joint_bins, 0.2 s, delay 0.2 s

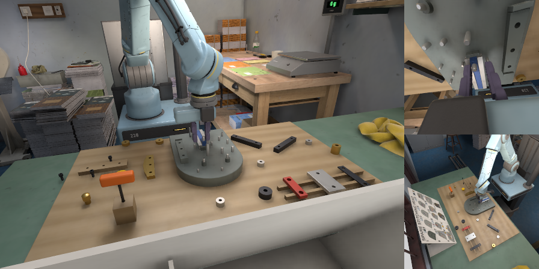R joints -7 31 19 115 -28 41 27, 481 169 71, 0 0 -100, 0 -100 0, 23. Torso joints 506. Camera 1021 46 349, -88 19 -44, 23 97 -4

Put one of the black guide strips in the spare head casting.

121 129 137 121 121 138 115 82 128
